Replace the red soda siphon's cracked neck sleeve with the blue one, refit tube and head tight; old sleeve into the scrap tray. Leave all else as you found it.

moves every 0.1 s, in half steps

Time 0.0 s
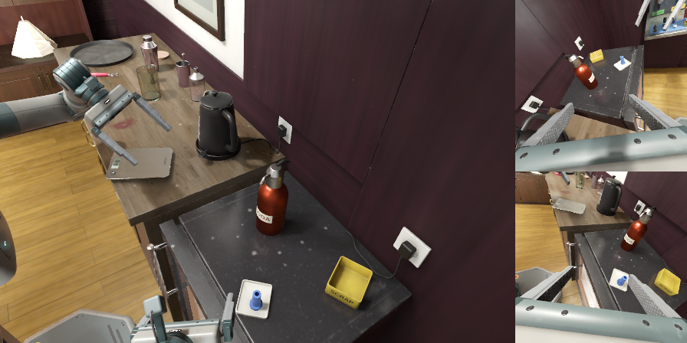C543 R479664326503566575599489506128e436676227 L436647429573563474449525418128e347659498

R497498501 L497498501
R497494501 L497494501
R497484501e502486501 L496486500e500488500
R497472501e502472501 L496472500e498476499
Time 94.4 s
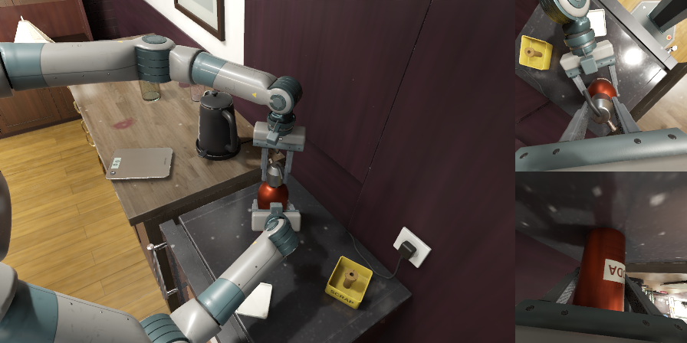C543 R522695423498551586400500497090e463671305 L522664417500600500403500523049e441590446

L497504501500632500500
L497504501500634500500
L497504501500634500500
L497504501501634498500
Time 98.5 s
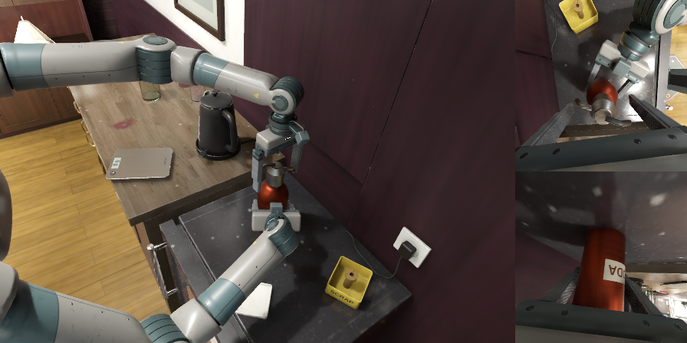C543 R522695423498551586400500497090e462671305 L523664418500600500428500430128e442591445

L496498500500364500500
L496498500500364500500
L497496498500364500500
L495496497500364500500
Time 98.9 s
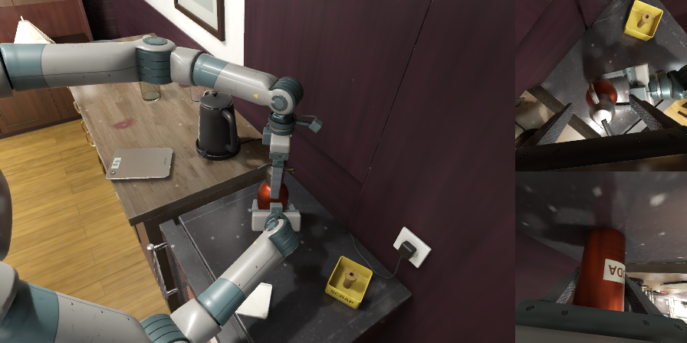C543 R522695423498551586400500497090e462671305 L523664418500600500501500400128e442591445

L494498499500364500500
L493498500500374500500
L494498499500414500500
L496498500500456500500
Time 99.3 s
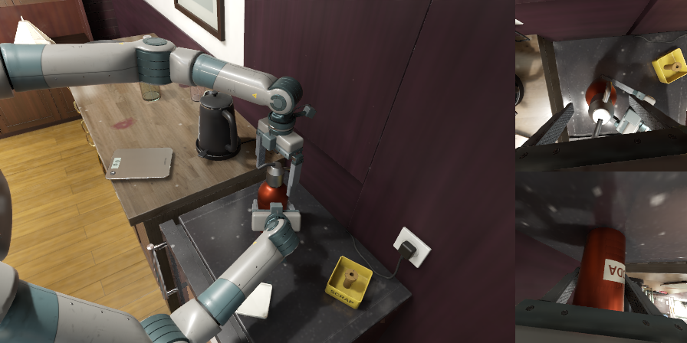C543 R522695423498551586400500497090e462671305 L522664418500600500562500422128e441592446

hold
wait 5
L496496500
hold
hold
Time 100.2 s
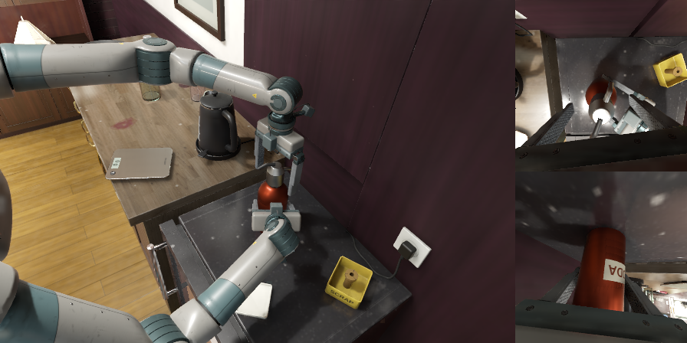C543 R522695423498551586400500497090e463671305 L522664418500600500565500424128e441592446

L496498500
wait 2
L496498500500500500460
L496498500500500500460
L497498501500500500460
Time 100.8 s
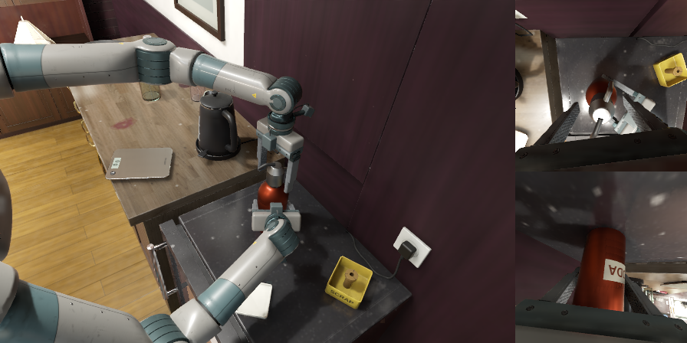C543 R522695423498551586400500497090e462671305 L522664418500600500565500424101e441592446

L497498501500500500460
L497498501500500500460
L496498500500500500460
L496498500500510500490
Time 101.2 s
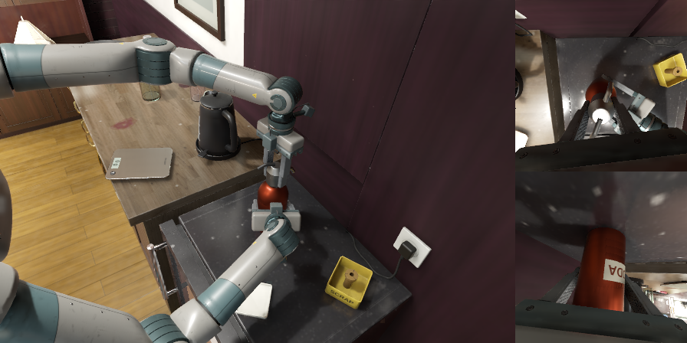C543 R522695423498551586400500497090e462671305 L522664418500600500565500424049e441592446

L496498500500550500490
L496498500500592500490
L496498500501622498500
L496498500500634500500
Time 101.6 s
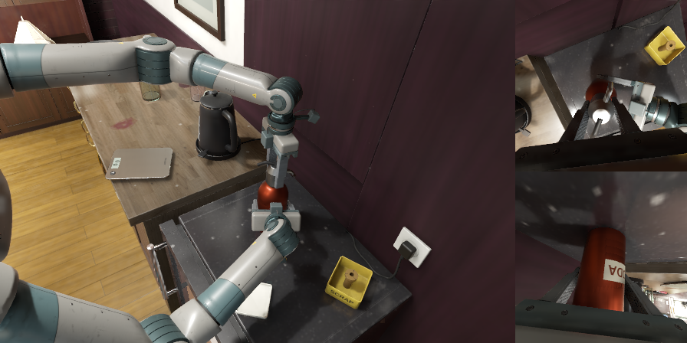C543 R522695423498551586400500497090e462671305 L522664418500600500536500407049e441591446

L497498501500636500500
L497498501500636500500
L497498501500636500500
L496498500500638500500
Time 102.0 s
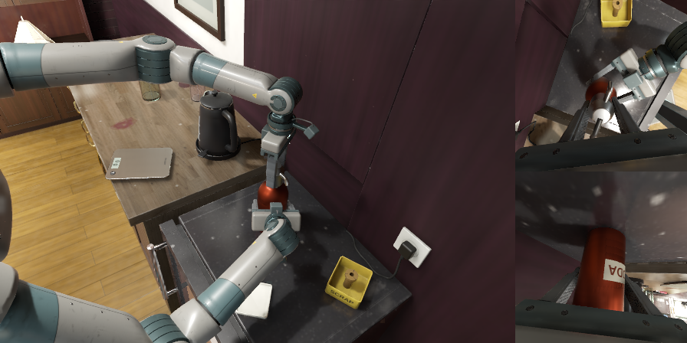C543 R522695423498551586400500497090e462671305 L522664418500600500448500415049e441591446

L496498500498638499500
L495498501498638499500
L495498501498636499500
L496498500500636500500
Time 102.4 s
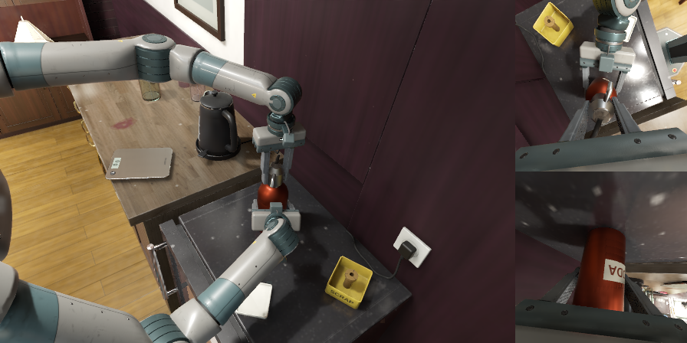C543 R522695423498551586400500497090e463671305 L522664418500600500405500470049e441590446

L497498501500636500500
L497498501500638500500
L497498501500638500500
L496498500500638500500
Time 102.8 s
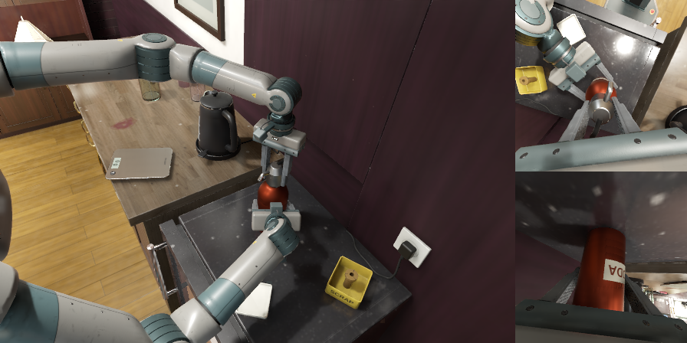C543 R522695423498551586400500497090e463671305 L522664418500600500419500558049e441590446

L496498500500636500500
L496498500500636500500
L497498501500636500500
L497498501500628500500
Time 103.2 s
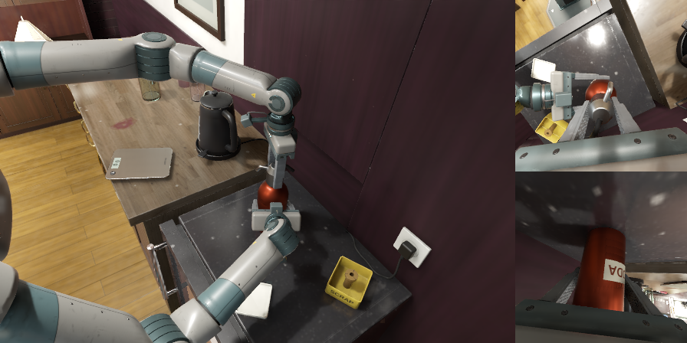C543 R522695423498551586400500497090e463671305 L522664418501600500486500599049e441589447

L497498501500588500500
hold
L496498500500514500500
hold
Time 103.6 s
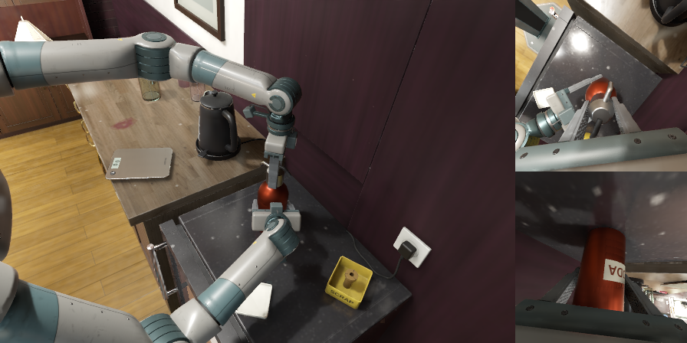C543 R522695423498551586400500497090e463671305 L522664418501600500524500597049e441589447

hold
L497498501500500500540
L497498501500500500540
L497498501500500500540
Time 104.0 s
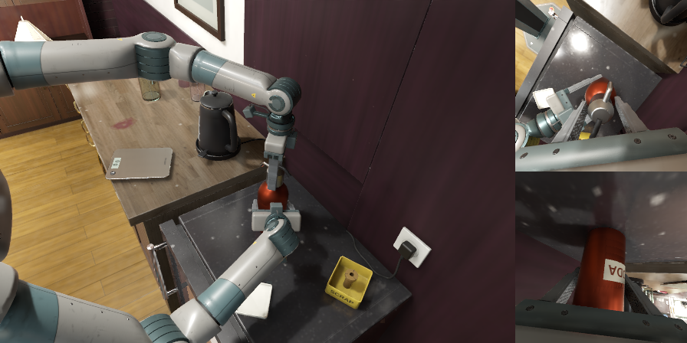C543 R522695423498551586400500497090e462671305 L522664418501600500525500597079e441589447

L497498498500500500540
L497498498500500500539
hold
hold
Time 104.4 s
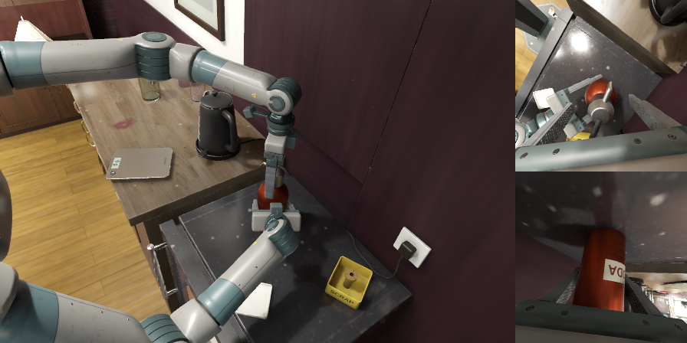C543 R522695423498551586400500497090e462671305 L522664418500600500525500597128e441589446

L496498500500474500500
L495498501500432500500
L494498503500394500500
L494498503500376500500
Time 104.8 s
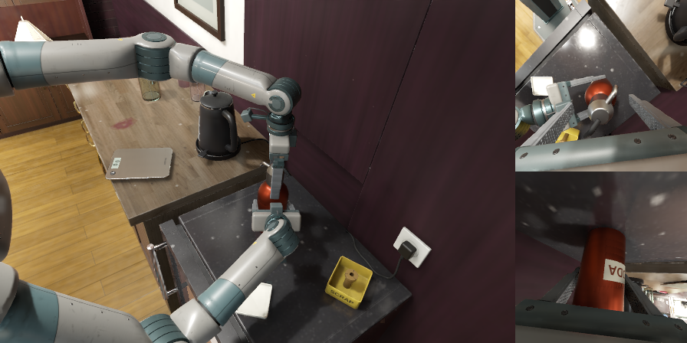C543 R522695423498551586400500497090e462671305 L522664418500600500502500600128e441589447

L495498501499370502500
L496498500499370502500
L497498498500370500500
L498498499500370500500
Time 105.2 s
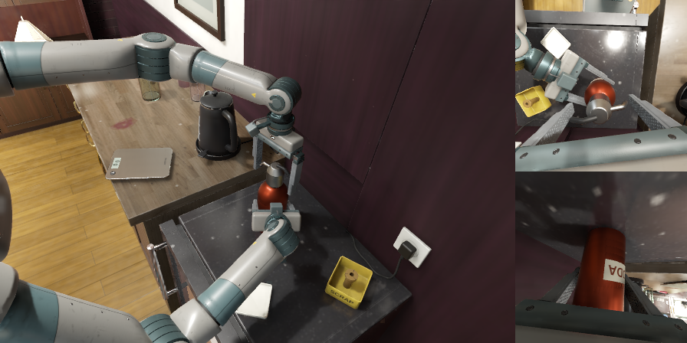C543 R522695423498551586400500497090e462671305 L521664418500600500425500566128e441589447

L497498501500370500500
L497498501500370500500
L496498500500370500500
L496498500500370500500
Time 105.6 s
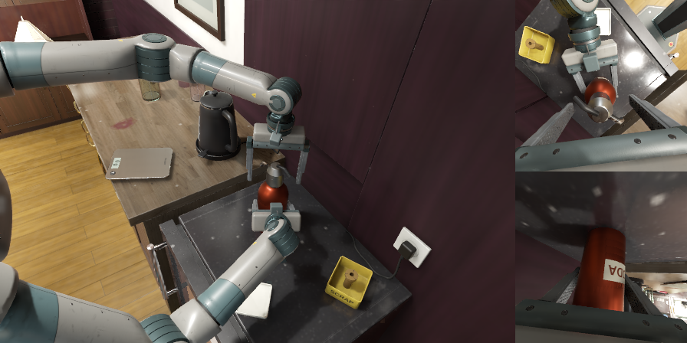C543 R522695423498551586400500497090e462671305 L521664418500600500400500494128e441590447

L496498500500368500500e500512496
L496498500500368500500
L496498500500370500500
L497498501500370500500
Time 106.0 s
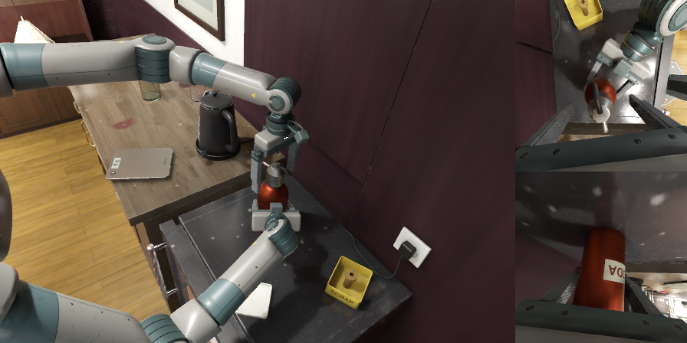C543 R522695423498551586400500497090e462671305 L521665418500600500434500425128e441591447

L498496499500370500500
L498496499500370500500
L498498499500370500500
L496498500500370500500
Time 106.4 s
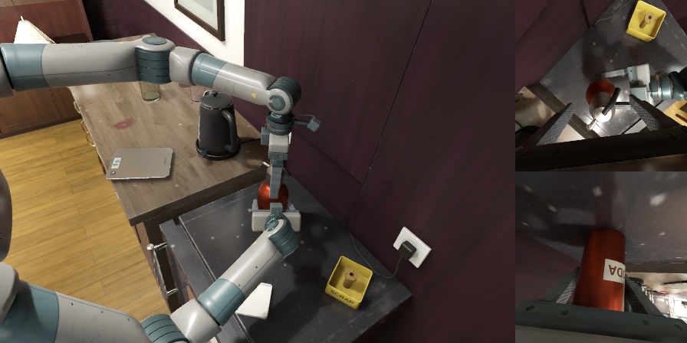C543 R522695423498551586400500497090e462671305 L521664418500600500505500400128e441592447

L496498500502370501500
L496498500502370501500
L497498501500368500500
L497498501500368500500
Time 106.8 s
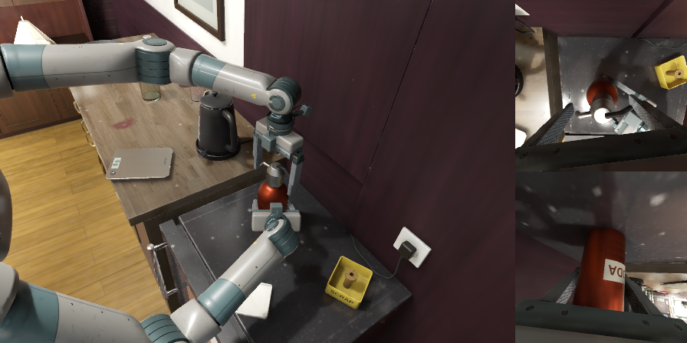C543 R522695423498551586400500497090e462671305 L521664418500600500574500433128e441593447

L496498500500370500500
L496498500500370500500
L497498498500370500500
L498498499500370500500
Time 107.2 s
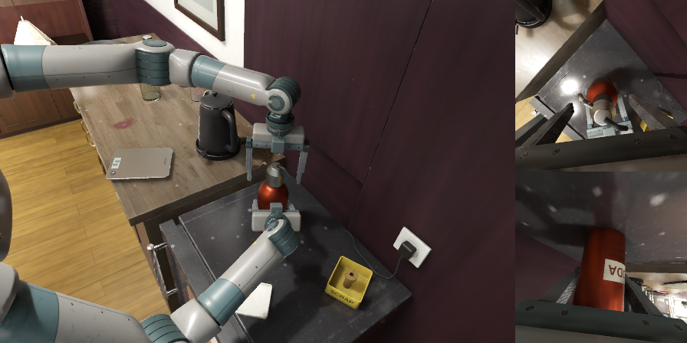C543 R522695423498551586400500497090e462671305 L521664418500600500600500505128e440593447

L499498497500370500500e505516487
L499498497500370500500
L499498497500396500500
L498498499500438500500
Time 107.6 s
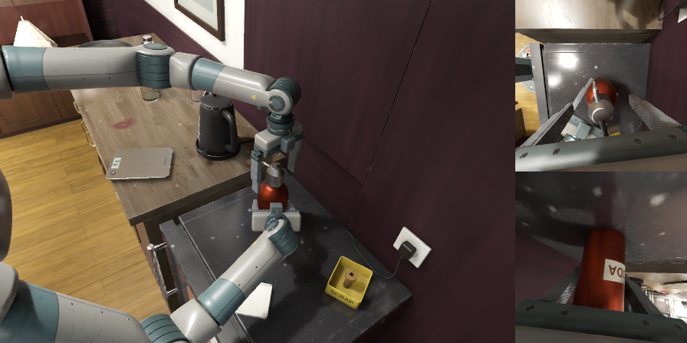C543 R522695423498551586400500497090e462671305 L522664418501600500570500571128e440596446

hold
hold
hold
hold
L496498500500500500460
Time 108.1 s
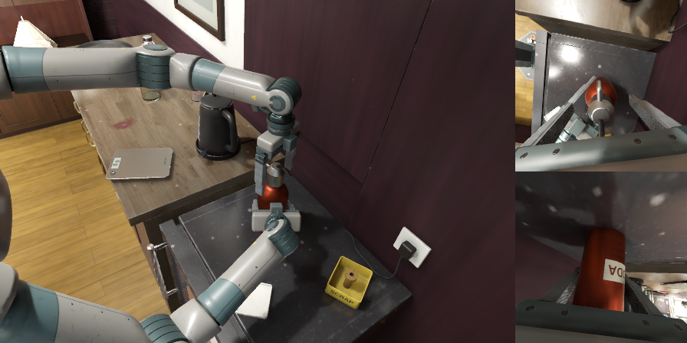C543 R522695423498551586400500497090e462671305 L522664418501600500562500579128e441596446

L496498500500500500460
L496498500500500500460
L498498499500500500460
L498498499500500500460
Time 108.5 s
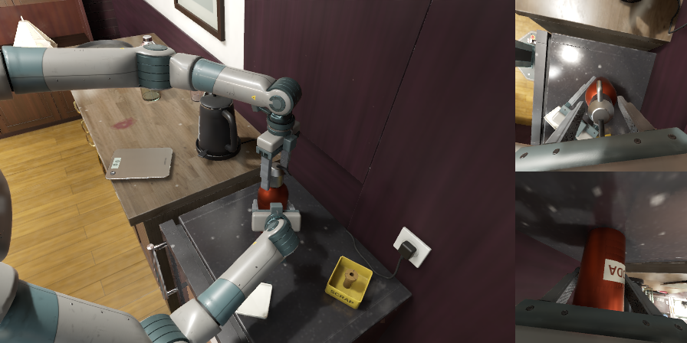C543 R522695423498551586400500497090e462671305 L522664418500600500562500579076e441596446

L498498499500500500460
L497498501500500500460
L497498501500500500490
L496498500500510500490
L496498500500548500490
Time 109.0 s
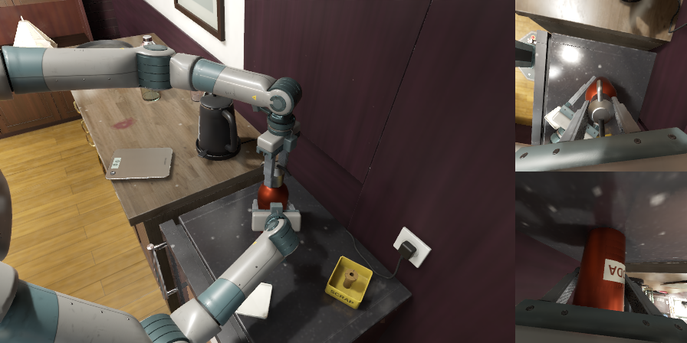C543 R522695423498551586400500497090e463671305 L522664418500600500563500578049e441596446

L496498500500590500500
L497498501500616500500
L497498501500626500500
L497498501500630500500
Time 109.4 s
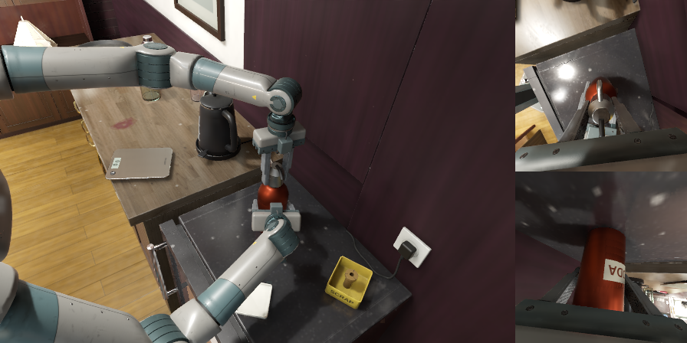C543 R522695423498551586400500497090e462671305 L522665418500600500596500529049e441595446

L496498500500632500500
L496498500500632500500
L496498500500630500500
L496498500500630500500
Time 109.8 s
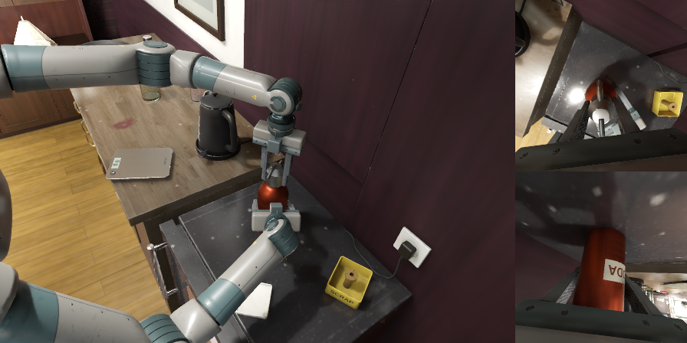C543 R522695423498551586400500497090e462671305 L522665418500600500588500453049e441593446

L496498500500630500500
L496498500500632500500
L496498500500632500500
L496498500500630500500
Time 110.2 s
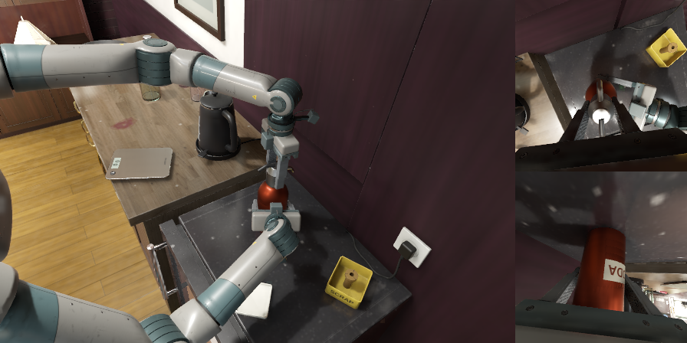C543 R522695423498551586400500497090e462671305 L522665418500600500529500404049e441592446

L496498500500630500500
L496498500500630500500
L497498501500632500500
L497498501500632500500
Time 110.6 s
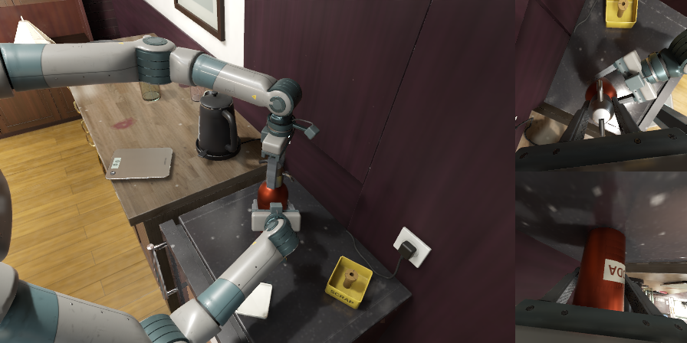C543 R522695423498551586400500497090e462671305 L522665418500600500454500411049e441592446

L497498501500630500500
L496498500500630500500
L496498500500630500500
L496498500500632500500
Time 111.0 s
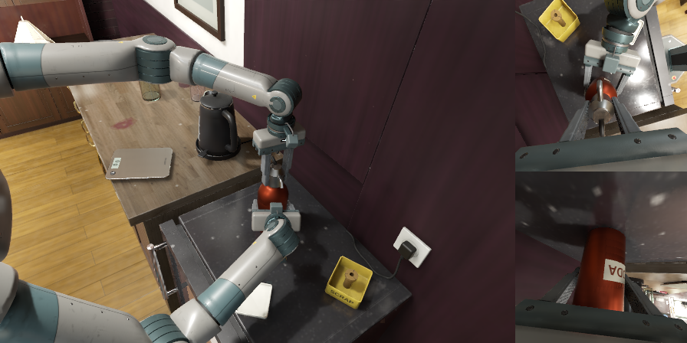C543 R522695423498551586400500497090e462671305 L522665418500600500405500470049e441591446

L497498501500632500500
L497498501500630500500
L497498501500630500500
L497498501500630500500
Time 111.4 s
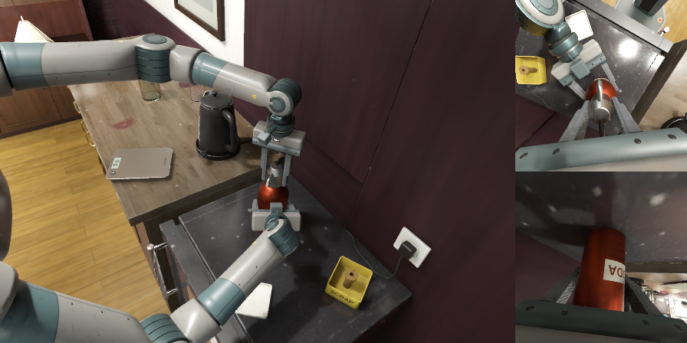C543 R522695423498551586400500497090e462671305 L522665418500600500411500546049e441590446

L497498501500632500500
L497498501500632500500
L496498500500630500500
L496500500500630500500
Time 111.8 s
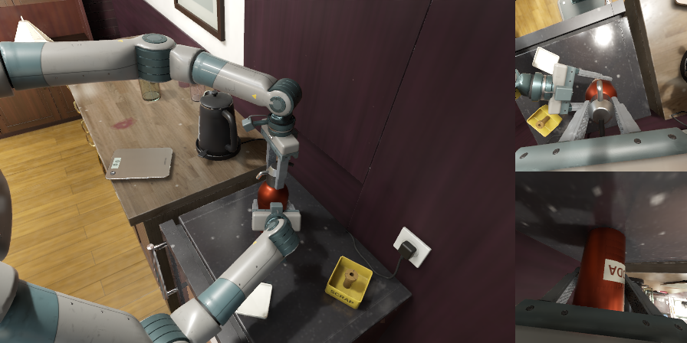C543 R522695423497551586400500497090e463671305 L522665418500600500469500595049e441590446

L496498500500620500500
L497498501500584500500
hold
L497498501500514500500
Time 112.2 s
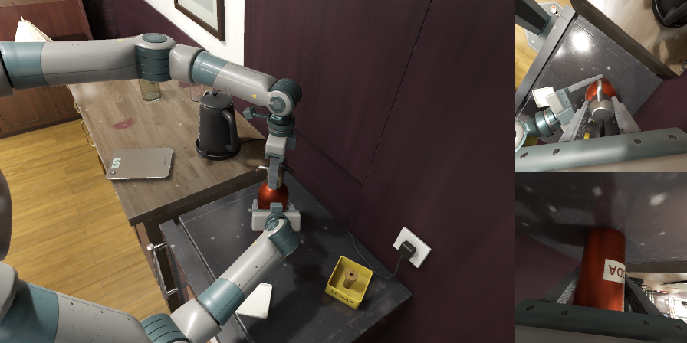C543 R522695423498551586400500497090e463671305 L522665418500600500522500598049e441590446

hold
hold
L496498500500500500540
L496498500500500500540
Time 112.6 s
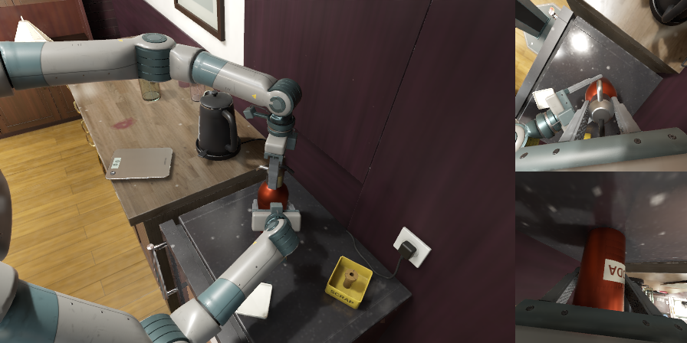C543 R522695423498551586400500497090e462671305 L522665418500600500525500597054e441590446

L496498500500500500540
L498498499500500500540
L497498501500500500534
hold
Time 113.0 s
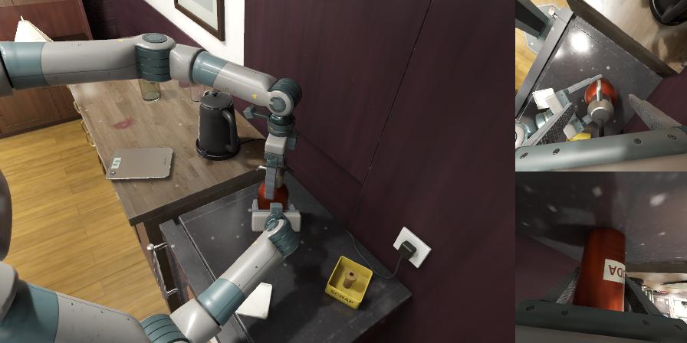C543 R522695423498551586400500497090e462671305 L522665418500600500525500597128e441590446

hold
L496498500500472500500
L494498499500430500500
L493498500500394500500
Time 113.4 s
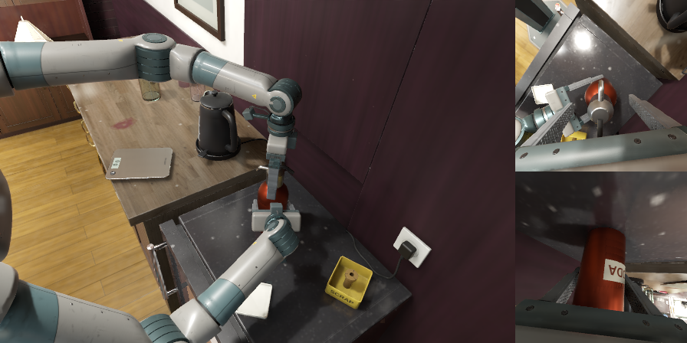C543 R522695423498551586400500497090e462671305 L522665418500600500510500600128e441590446

L493498500500378500500
L495498501500372500500
L496498500500370500500
L496498500500368500500
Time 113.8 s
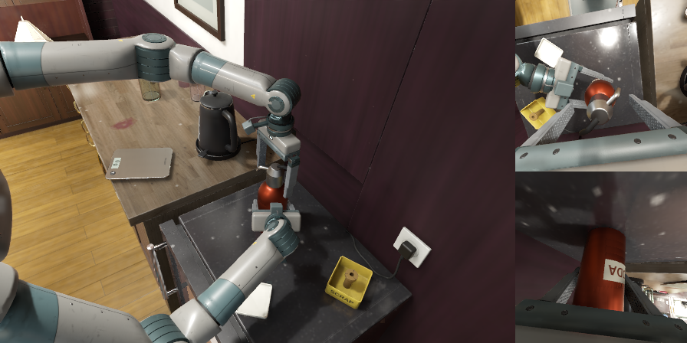C543 R522695423498551586400500497090e462671305 L521665418500600500447500585128e441590447

L496498500500368500500
L496498500500370500500
L496498500500370500500
L498498499500370500500
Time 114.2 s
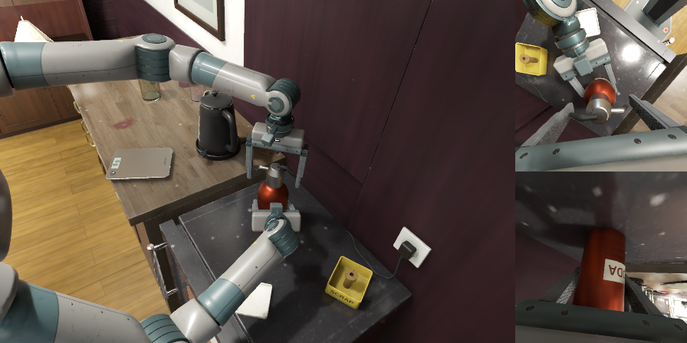C543 R522695423498551586400500497090e462671305 L521665418500600500403500523128e441590447

L498498499500370500500
L498498499500370500500
L496498500500368500500
L496498500500368500500
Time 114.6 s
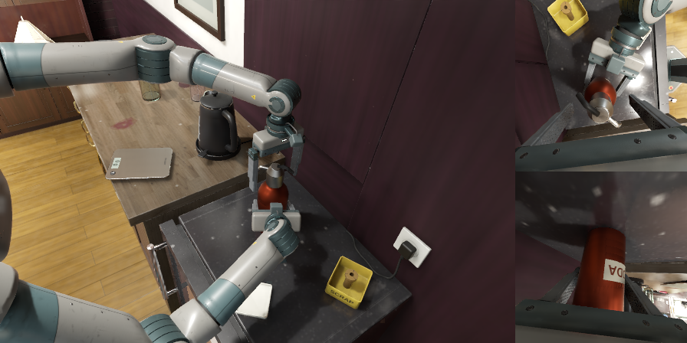C543 R522695423498551586400500497090e462671305 L521665418500600500420500440128e441591446

L497498501500370500500
L497496501500370500500
L497496501500370500500e501514494
L496498500500370500500
